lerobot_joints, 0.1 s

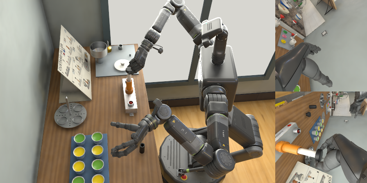R joints 131 40 -110 118 89 -27 -30, 482 -6 219, 72 15 -68, -21 98 0, 22, tips 14 20 124, 15 70 125, 7 45 63, -10 42 56, -22 42 51. L joints 3 91 29 119 18 -81 159, 475 559 399, 98 19 2, 19 -98 3, 96, tips 15 12 123, 21 -106 124, 4 -106 125, -13 -107 122, -28 -104 102. Torso joints 226. Base. Camera 342 1149 1302, 6 -68 -73, -99 -10 1
{"right_j1.pos": 130.7, "right_j2.pos": 39.6, "right_j3.pos": -109.5, "right_j4.pos": 117.7, "right_j5.pos": 88.8, "right_j6.pos": -27.5, "right_j7.pos": -29.5, "right_grip.pos": 23, "right_thumb_x.pos": 14.4, "right_thumb_y.pos": 20.2, "right_thumb_z.pos": 124.4, "right_index_x.pos": 15.1, "right_index_y.pos": 70.5, "right_index_z.pos": 125.1, "right_middle_x.pos": 6.6, "right_middle_y.pos": 44.7, "right_middle_z.pos": 62.9, "right_ring_x.pos": -10.4, "right_ring_y.pos": 42.0, "right_ring_z.pos": 56.0, "right_little_x.pos": -22.0, "right_little_y.pos": 41.9, "right_little_z.pos": 50.8, "left_j1.pos": 3.2, "left_j2.pos": 90.8, "left_j3.pos": 29.1, "left_j4.pos": 119.3, "left_j5.pos": 18.1, "left_j6.pos": -80.8, "left_j7.pos": 159.2, "left_grip.pos": 100, "left_thumb_x.pos": 15.1, "left_thumb_y.pos": 12.0, "left_thumb_z.pos": 123.1, "left_index_x.pos": 21.1, "left_index_y.pos": -105.7, "left_index_z.pos": 124.2, "left_middle_x.pos": 4.0, "left_middle_y.pos": -106.2, "left_middle_z.pos": 125.3, "left_ring_x.pos": -12.5, "left_ring_y.pos": -106.9, "left_ring_z.pos": 121.5, "left_little_x.pos": -28.1, "left_little_y.pos": -104.4, "left_little_z.pos": 102.2, "t1.pos": 226.5, "forward.pos": 0.0, "left.pos": 0.0, "turn_left.pos": 0.0}

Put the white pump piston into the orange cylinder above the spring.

{"right_j1.pos": 129.2, "right_j2.pos": 39.5, "right_j3.pos": -110.5, "right_j4.pos": 118.6, "right_j5.pos": 84.3, "right_j6.pos": -26.4, "right_j7.pos": -26.5, "right_grip.pos": 8, "right_thumb_x.pos": 16.5, "right_thumb_y.pos": 35.2, "right_thumb_z.pos": 121.4, "right_index_x.pos": 16.6, "right_index_y.pos": 57.5, "right_index_z.pos": 122.1, "right_middle_x.pos": 6.6, "right_middle_y.pos": 44.8, "right_middle_z.pos": 62.9, "right_ring_x.pos": -10.4, "right_ring_y.pos": 43.0, "right_ring_z.pos": 56.0, "right_little_x.pos": -21.4, "right_little_y.pos": 41.5, "right_little_z.pos": 50.9, "left_j1.pos": 3.2, "left_j2.pos": 90.8, "left_j3.pos": 29.1, "left_j4.pos": 119.3, "left_j5.pos": 18.1, "left_j6.pos": -80.8, "left_j7.pos": 159.2, "left_grip.pos": 100, "left_thumb_x.pos": 15.0, "left_thumb_y.pos": 11.9, "left_thumb_z.pos": 123.1, "left_index_x.pos": 21.1, "left_index_y.pos": -105.6, "left_index_z.pos": 124.2, "left_middle_x.pos": 4.0, "left_middle_y.pos": -106.2, "left_middle_z.pos": 125.3, "left_ring_x.pos": -12.6, "left_ring_y.pos": -106.9, "left_ring_z.pos": 121.5, "left_little_x.pos": -28.2, "left_little_y.pos": -104.3, "left_little_z.pos": 102.2, "t1.pos": 226.5, "forward.pos": -0.1, "left.pos": 0.0, "turn_left.pos": 0.0}
